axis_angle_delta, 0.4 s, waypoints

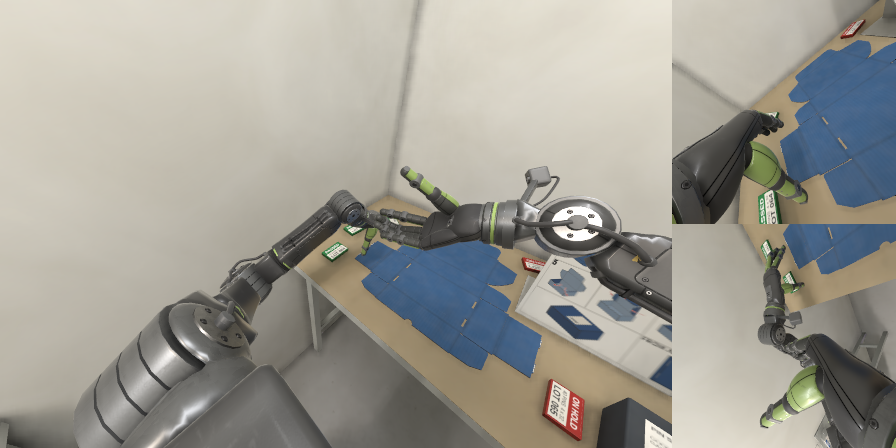R 399 239 407, -31 91 29, 18 36 -92, 96, tips 15 -12 123, 21 106 124, 4 106 125, -13 107 122, -28 104 102. L 554 360 135, 14 -1 -99, -99 1 -14, 96, tips 15 12 123, 21 -106 124, 4 -106 125, -13 -107 122, -28 -104 102. Base. Head 45 36. Camera 84 69 602, 57 57 -60, 71 -71 0

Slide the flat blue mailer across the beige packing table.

right position: 0.1 -0.3 0.0; rotation: 0.95 0.29 -0.05 0.1; thumb: 0.0 0.0 0.0; index: 0.0 0.0 0.0; ring: 0.0 0.0 0.0
left position: 0.1 -0.3 0.1; rotation: 0.95 0.31 0.06 0.2
base: -0.1 1.1 0.4
